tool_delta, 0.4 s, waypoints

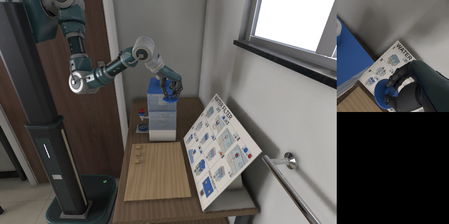R 9 323 729, 1 100 0, 95 0 32, 13, tips 15 32 124, 24 60 125, 6 60 125, -10 43 56, -22 42 51. Base. Camera 628, 0 49 87, 100 0 0

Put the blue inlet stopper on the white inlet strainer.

R589513433500501489488t502514496i499493498m500494498r500500500l500500500 B500500500
